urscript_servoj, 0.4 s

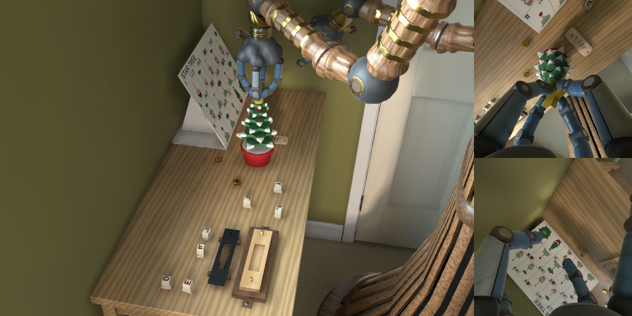R joints -4 -17 18 112 0 -58 -109, 559 -422 232, 58 -22 -78, -3 96 -29, 59, tips 0 -39 178, 146 0 158, 0 40 179, -146 0 157. L joints -39 18 8 85 -3 -103 133, 583 -76 254, 0 0 -100, 23 -97 0, 25, tips 0 23 178, 13 0 178, 0 -22 178, -13 0 178. Torso joints 716. Base. Camera 68 1177 1034, 34 -72 -60, -91 -42 0
servoj([-0.0712, -0.2960, 0.3208, 1.9545, -0.0079, -1.0066, -1.8972]) # right
rq_move(178) # right
set_thumb([0.000, -0.039, 0.178]) # right
set_index([0.146, 0.000, 0.158]) # right
set_middle([0.000, 0.040, 0.179]) # right
set_ring([-0.146, 0.000, 0.157]) # right
servoj([-0.6767, 0.3203, 0.1478, 1.4895, -0.0511, -1.8021, 2.3253]) # left
rq_move(223) # left
set_thumb([0.000, 0.023, 0.178]) # left
set_index([0.013, 0.000, 0.178]) # left
set_middle([0.000, -0.022, 0.178]) # left
set_ring([-0.013, 0.000, 0.178]) # left
set_torso([0.716])
set_base([0.000, 0.000, 0.0000])

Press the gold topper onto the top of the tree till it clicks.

servoj([-0.0710, -0.2975, 0.3204, 1.9550, -0.0077, -1.0050, -1.8967]) # right
rq_move(177) # right
set_index([0.145, 0.000, 0.159]) # right
servoj([-0.6751, 0.3200, 0.1505, 1.4949, -0.0442, -1.8060, 2.3222]) # left
rq_move(243) # left
set_thumb([0.000, 0.019, 0.177]) # left
set_index([0.006, 0.000, 0.174]) # left
set_middle([0.000, -0.015, 0.175]) # left
set_ring([-0.007, 0.000, 0.175]) # left
set_base([0.000, 0.000, 0.0001])
